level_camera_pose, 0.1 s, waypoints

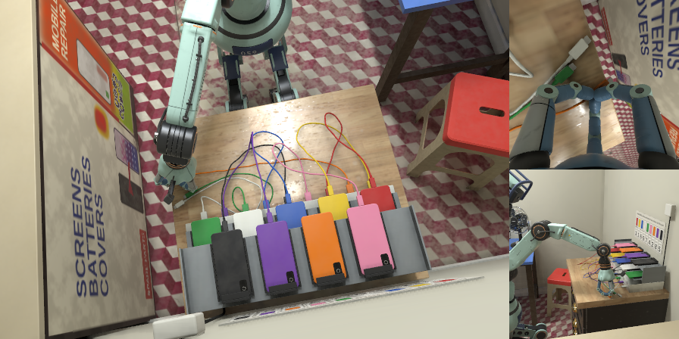R -282 1047 276, -24 97 -10, -76 -12 64, 1, tips 0 -9 132, 7 4 129, -6 5 132. Base. Camera 1054, -7 96 28, 100 7 0
R429762319476597490424488564001t500500500i500500500m500500500 B500500500

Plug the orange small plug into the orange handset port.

R432751320476597490424488564000t500505497i498499499m506495495 B500501500
